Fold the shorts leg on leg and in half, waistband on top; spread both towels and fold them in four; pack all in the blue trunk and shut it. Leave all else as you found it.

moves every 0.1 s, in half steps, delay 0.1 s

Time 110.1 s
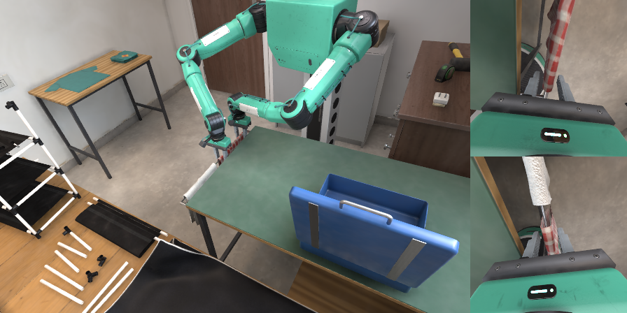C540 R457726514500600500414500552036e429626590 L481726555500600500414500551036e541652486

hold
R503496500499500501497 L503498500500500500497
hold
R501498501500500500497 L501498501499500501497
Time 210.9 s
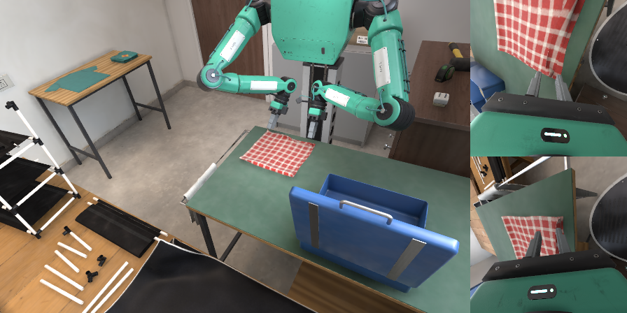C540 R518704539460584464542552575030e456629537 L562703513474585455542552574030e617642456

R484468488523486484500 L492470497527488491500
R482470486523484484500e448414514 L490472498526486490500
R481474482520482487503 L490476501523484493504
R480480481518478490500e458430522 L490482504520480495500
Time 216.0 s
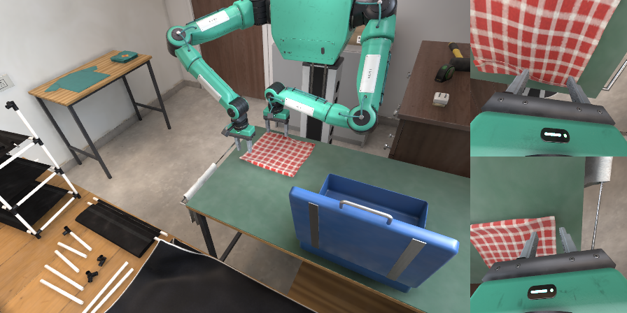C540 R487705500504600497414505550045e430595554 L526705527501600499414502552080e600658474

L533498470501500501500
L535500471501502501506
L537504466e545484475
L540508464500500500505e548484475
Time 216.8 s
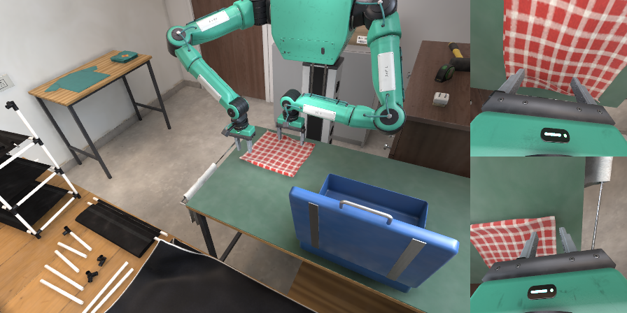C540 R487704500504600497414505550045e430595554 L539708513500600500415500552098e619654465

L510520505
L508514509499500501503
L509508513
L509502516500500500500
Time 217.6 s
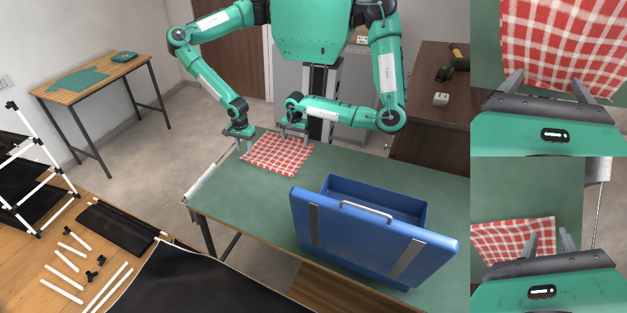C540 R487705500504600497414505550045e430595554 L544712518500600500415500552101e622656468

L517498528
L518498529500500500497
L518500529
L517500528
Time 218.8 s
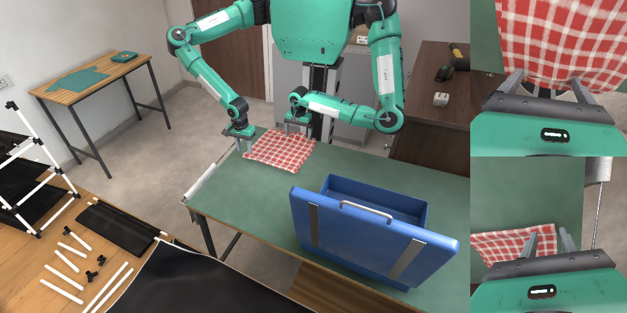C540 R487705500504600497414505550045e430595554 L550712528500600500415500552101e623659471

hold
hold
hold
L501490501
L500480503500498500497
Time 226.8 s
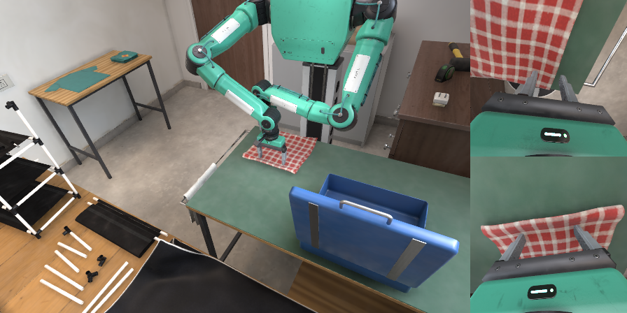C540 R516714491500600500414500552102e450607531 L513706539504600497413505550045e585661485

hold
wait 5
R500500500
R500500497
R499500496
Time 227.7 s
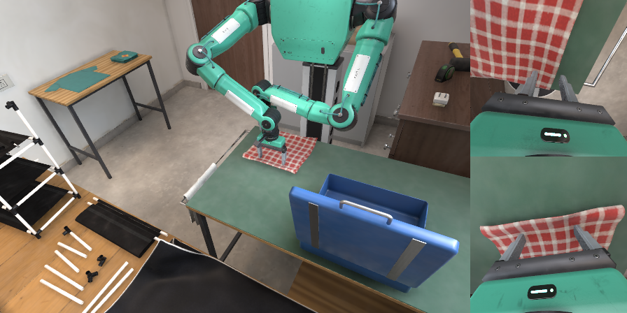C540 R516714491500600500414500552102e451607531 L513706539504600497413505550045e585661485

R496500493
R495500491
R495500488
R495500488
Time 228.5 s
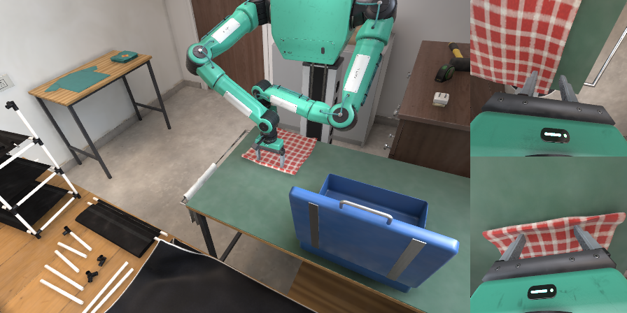C540 R514714487500600500414500552102e451607531 L513706539504600497413505550045e585661485

R494500487
R494500487
R495500488
R495500488
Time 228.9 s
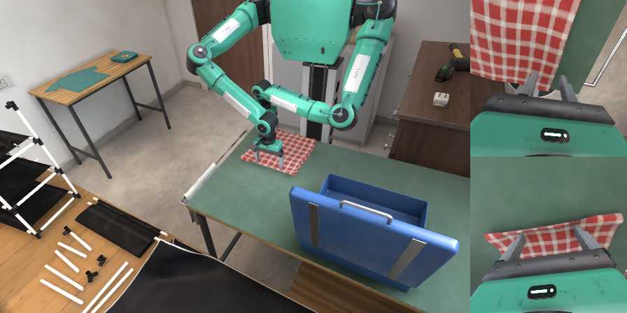C540 R512714485500600500414500552102e451607531 L513706539504600497413505550045e585661485

R495500491
R496500493
R497500494
R499500496
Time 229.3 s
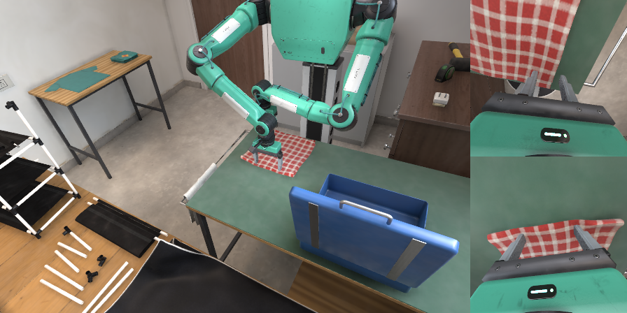C540 R511714483500600500414500552102e451607531 L513706539504600497413505550045e585661485

hold
hold
hold
R501498499
R499500496
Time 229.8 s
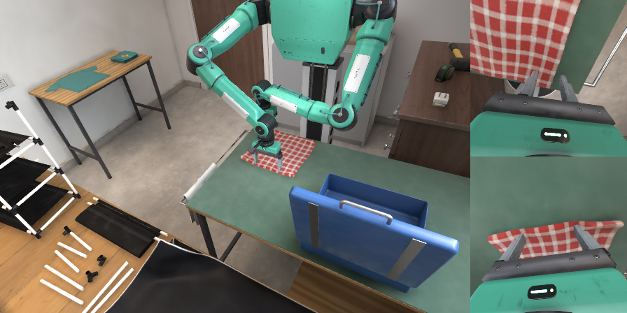C540 R510714482500600500414500552102e451607531 L513706539504600497413505550045e585661485

R497500494
R497498494
R497500494
R497500494
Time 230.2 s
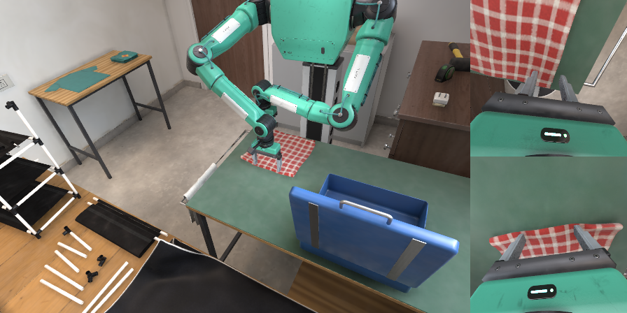C540 R510714481500600500414500552102e451607530 L513706539504600497413505550045e585661485

hold
R500500497
hold
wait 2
R503494500
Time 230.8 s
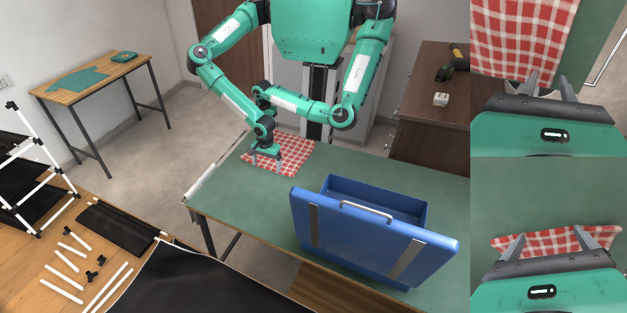C540 R509714480500600500414500552102e451607530 L513706539504600497413505550045e585661485

R501486501500500500497
R501478501500500500496
R500474503500500500494
R497476506499500499496
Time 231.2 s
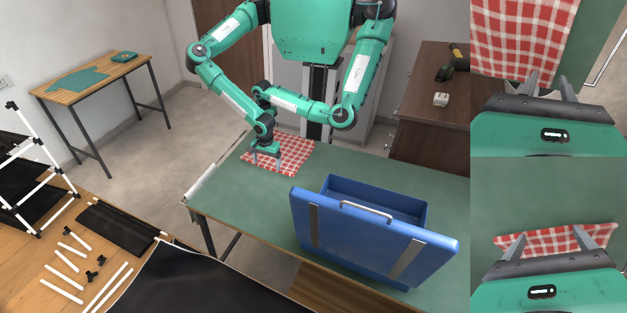C540 R509711480500600500414500552093e451605530 L513706539504600497413505550045e585661485

R493478507499500499492
R487482512
R481484517499500499488
R476488524497498497500
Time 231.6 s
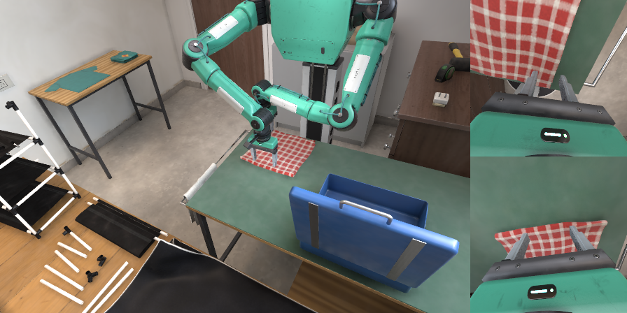C540 R507707482501600499414501552077e448602533 L513706539504600497413505550045e585661485

R470488527497498497491
R467490530 L501502501
R466492531499500499492
R467496530 L501504501
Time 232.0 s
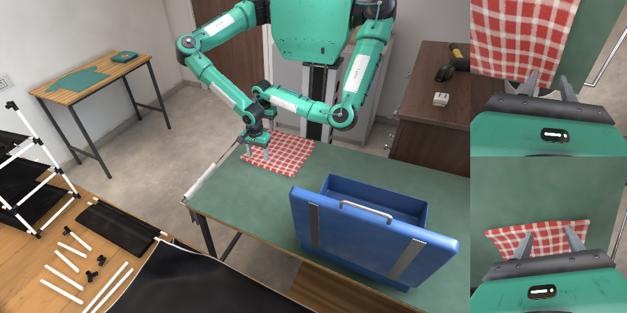C540 R500705488503600497414504551059e441600539 L513707539504600497413505550045e585661485

R469496528500500497494 L501506501
R470500530 L503508503
R469504531500500500495 L503510503501500501500
R470506530 L504510502
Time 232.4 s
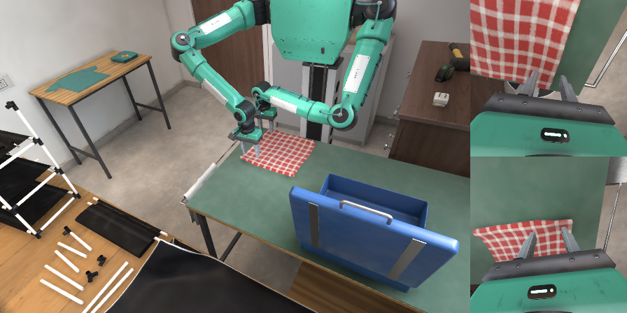C540 R493705494505600497414505551048e435598547 L513708540504600497413505550045e585661486

R476508527 L504508502
R483514520 L503508503
R492518512e498508504 L503508503
R500522506e503512497 L503508503
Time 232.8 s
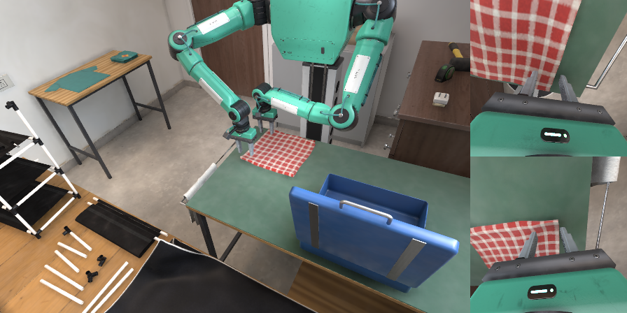C540 R488707499504600497414505551048e431599553 L513711540504600497413505550045e586662486

R501524501500500500497e506516495 L504506502
R501522501e506514495 L503504503
R501514501 L501504501
R501506501
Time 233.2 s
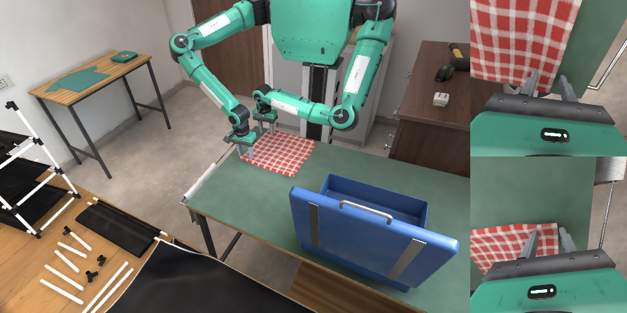C540 R488712499505600497414505551045e432601552 L513712540504600498413505550045e586663486

hold
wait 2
R503500500 L503500500
R503504500 L503502500
R503504500 L503504500
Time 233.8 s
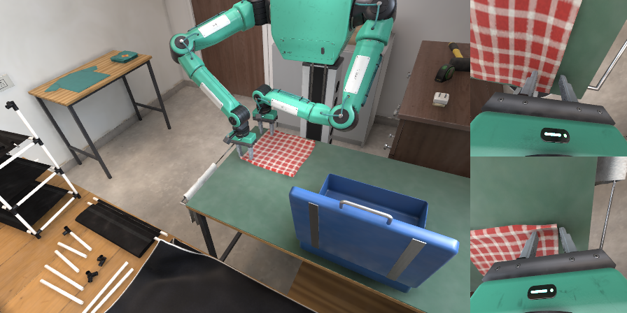C540 R488713499505600497414505551045e432602552 L513713540504600497413505550045e586663487

R503504500 L503506500
L503506500
R501502501
hold
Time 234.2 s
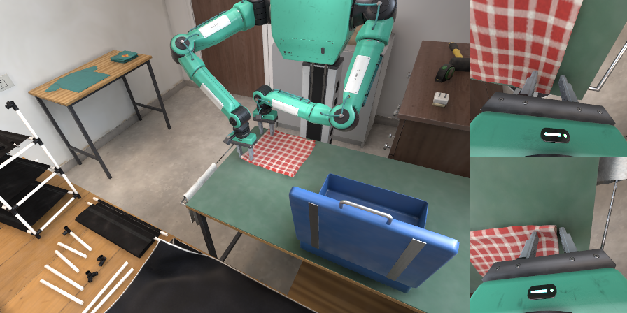C540 R488714499505600497414505551045e433603552 L513713540503600498413504550045e587663487

L503504500500500497500
R501504501
hold
hold
R503502500500500500495 L503504500499500499495
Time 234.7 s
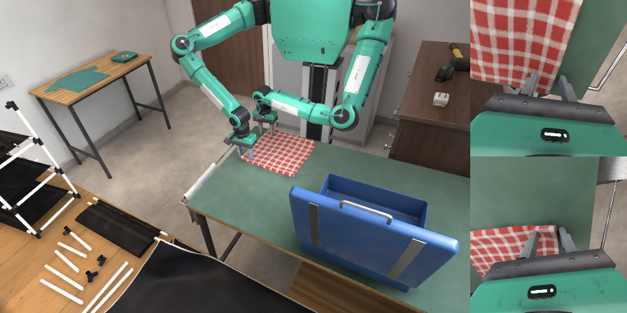C540 R488714499504600497414505551045e433603552 L513713540504600498413504550045e587663487

R504502499 L506504497
R510502496499500499494 L509504498499500499491
R512502495 L510504496
R512502495499500499492 L512504495500500500490
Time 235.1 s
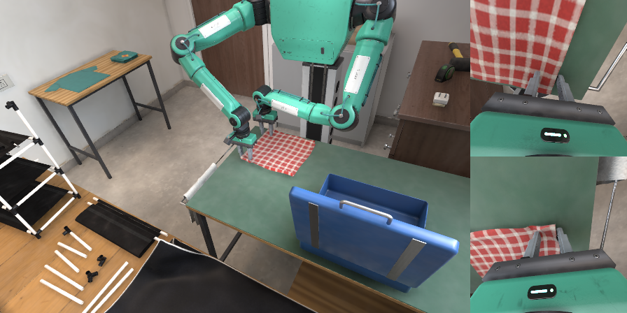C540 R488714499504600498414505551035e433603551 L514713540504600498413504550036e587663487

R514500495 L513504494500500497490
R510500496499500499495 L512504495500500497497
R509502498 L510504496
R509502498499500501495 L510504496500500500494
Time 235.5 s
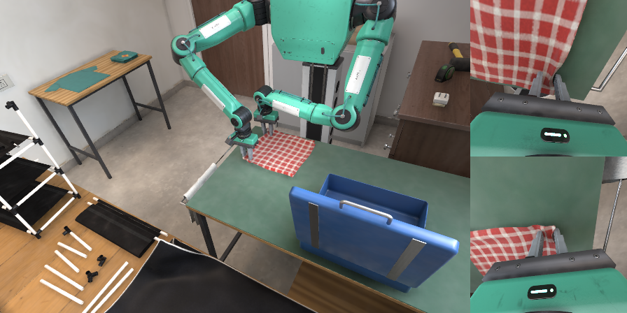C540 R489714498504600497414505551022e434603550 L515713539504600498413505550023e588663486

R510502496 L512504495
R509502498500498500495 L509504495500500500494
R509502498 L509504495
R507502496500500500494 L507504496500500500494
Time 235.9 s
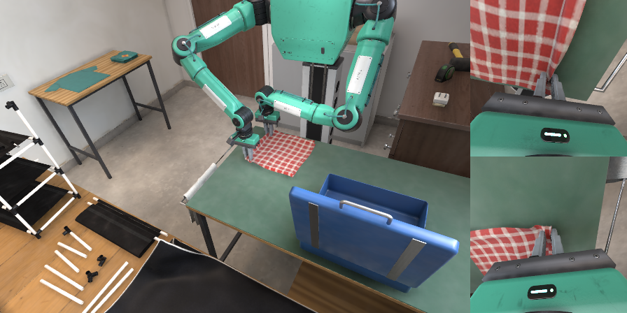C540 R491714497504600497414505550012e434603549 L516713538505600498413505550011e590663485

R509502495500500500494 L510504496499500501494
R509502495 L510504496
hold
hold
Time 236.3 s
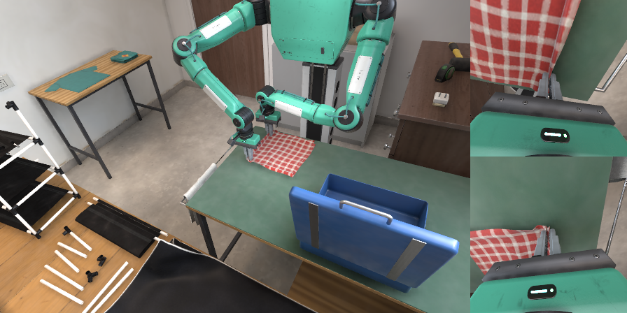C540 R492714497504600497414505550006e435604549 L517713538504600498413504550004e591663484

R504502499499500499490
hold
hold
hold
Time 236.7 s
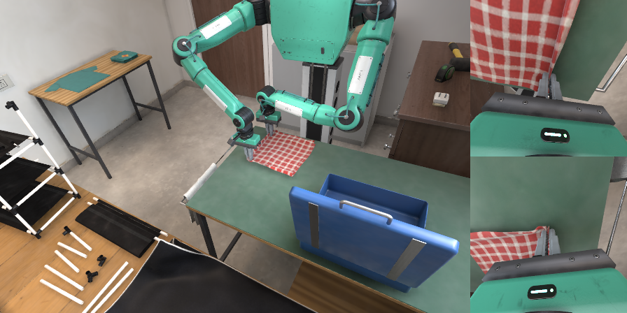C540 R492714497505600497414506550004e435604549 L517713538504600498413504550004e591663484

R504498499500500503500 L506500497
R504494499 L506496497
R506486497501500501500 L509490498501500501500
R506480497501500501500 L507482499
R510476496501500504500 L509478498503500503500
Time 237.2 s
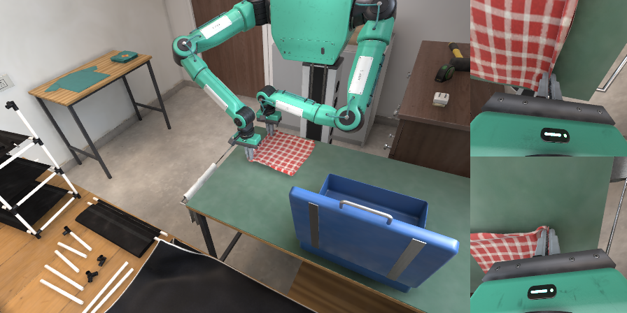C540 R492713497504600498414504550004e435603548 L518712537503600498413504550004e592663484

R512474495503500506500 L511474498501502504500
R515472492503500506500 L516472494503500506500
R518470490503500506500 L516470491504500504500
R520468490504500507500 L519470491504500504500
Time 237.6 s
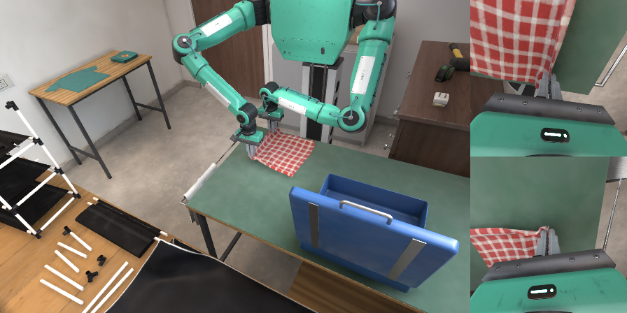C540 R494708495501600499414501550003e436600545 L520707536500600500414500550003e594662481

R522470488505500506500 L522470491503500506500
R523472487504500504500 L525472488503500506500
R523474487503500506500 L523474487504500504500
R525474488504500507500 L525476488504500504500
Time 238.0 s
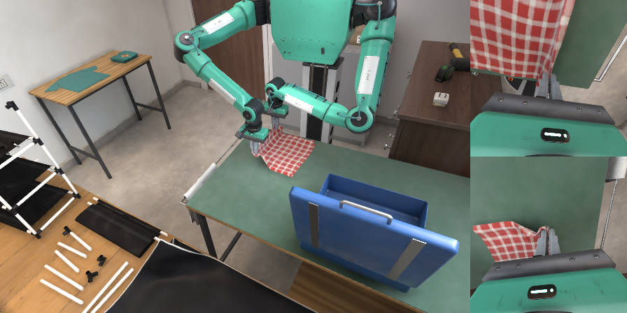C540 R498702493497600502414496550003e440597540 L524701534496600502414496550003e600661477

R526476487504500507500 L526478487503500506500e529488476
R528478486503500506500 L526478487503500506500
R528480486503500506500 L528480486504500504500
R529480484504500507500 L528480486504500504500
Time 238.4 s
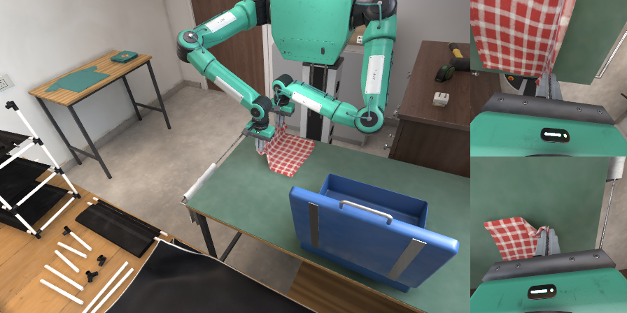C540 R504697490492600504414491550003e444594535 L529696530492600505414491550003e606659473

R529482484504500507500 L529482484503500506500
R531484483505500509500 L531486483504500507500
R529488484505500509500 L528490486505500509500
R519492491 L517494492504500507500
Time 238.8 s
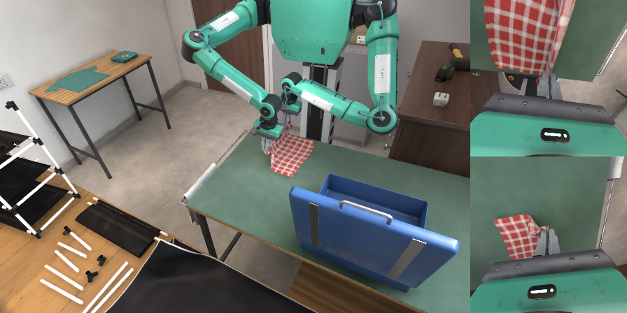C540 R510693486486599508415484550003e451593528 L535692527488599507415486550003e616658469

R506496497500500503500 L507496499
L500498503
hold
hold
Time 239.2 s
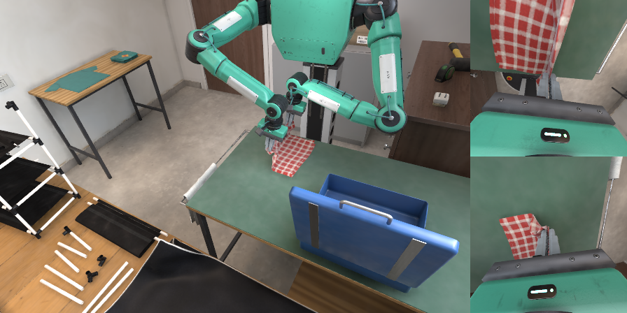C540 R512692484484598509415482550003e454593525 L537692525485598509415482550003e620657468

hold
hold
R499500501
hold
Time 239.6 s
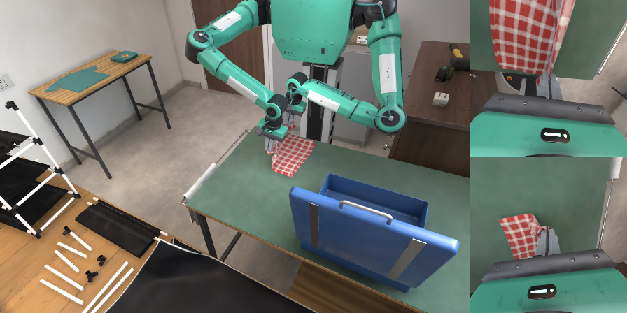C540 R512692484484598509415482550003e454593525 L537692525485598509415482550003e620657468

hold
hold
R512496495505500506500 L513498496505500506500
R523494490509500510500 L525498488508500512500
R532498485509500513500 L532500485508500515500
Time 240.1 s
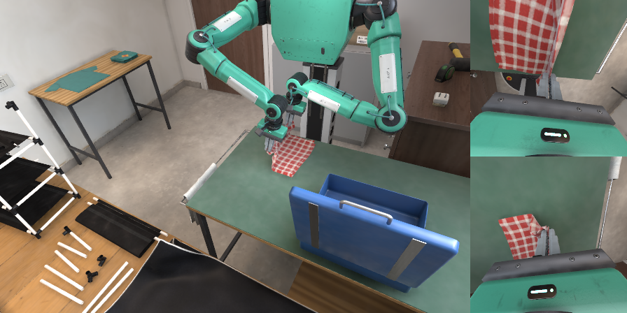C540 R512692484483598510415480549003e456593524 L538692525483598510415480549003e623657468

R533504483506500513500 L532504485508500515500
R532510485506500513500 L532510485508500512500
R528512486506500513500 L530514486508500512500
R528514486508500515500 L528516486509500513500
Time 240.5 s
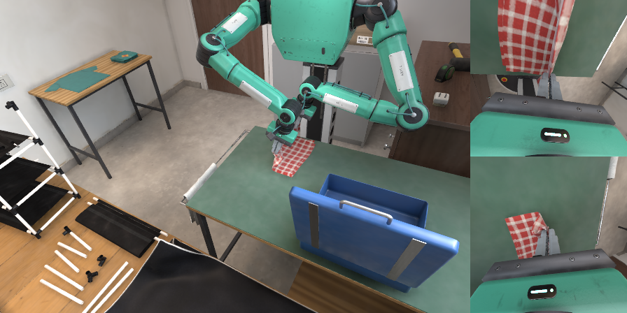C540 R519693480474595517418469548003e467595517 L545693521474595516418469548003e639654467

R528516486506500513500 L528516486508500515500
R528518486506500513500 L528518486506500513500e569472502
R523520487506500513500 L527522489508500512500
R522522488508500512500 L525524488508500512500
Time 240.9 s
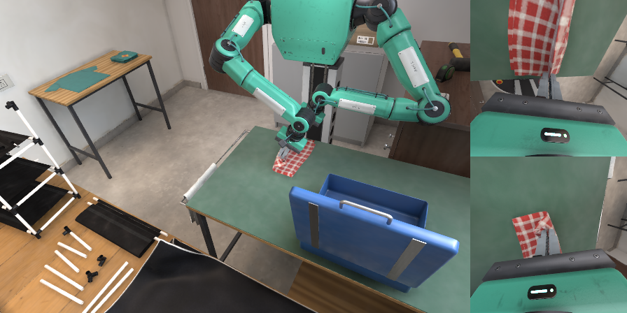C540 R525697477464591522422458546003e480599511 L551697517465591522421459546003e655649468

R520524490508500512500e553548493 L523524490506500513500
R520524490506498513500e553552495 L522526491506500513500
R517526492506498513500e551552500 L519528491508500512500
R513526494506500513500e551552502 L516526494508500512500
